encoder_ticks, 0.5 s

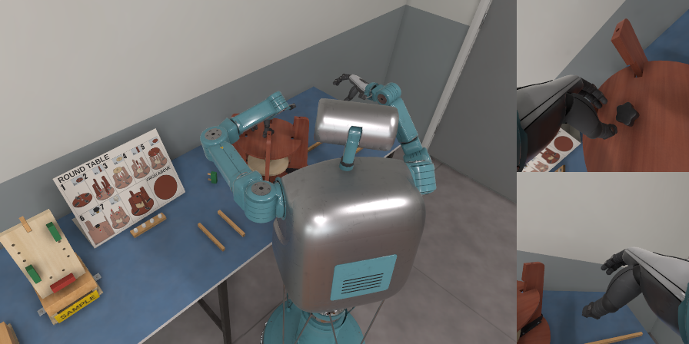R joints 57 35 -15 111 46 -69 40, 619 -199 379, 43 51 -74, 88 -5 47, 81, tips 15 -2 124, 21 95 126, 4 94 125. L joints 96 22 -80 89 49 -100 90, 607 128 243, 0 0 -100, -87 -49 0, 46, tips 12 -16 124, 21 -76 125, 4 -77 125. Torso joints 256. Base. Camera -607 410 1216, 70 -16 -70, -21 -98 2
2694,2447,1876,3312,2575,1260,2508,81,15,-2,124,21,95,126,4,94,125,3140,2304,1137,3061,2605,911,3067,46,12,-16,124,21,-76,125,4,-77,125,256,0,0,2048

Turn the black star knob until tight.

2696,2447,1876,3313,2574,1258,2509,81,15,-2,124,21,95,126,4,95,125,3149,2235,1120,3029,2611,897,3103,44,15,-17,124,21,-76,125,4,-77,125,256,0,0,2048
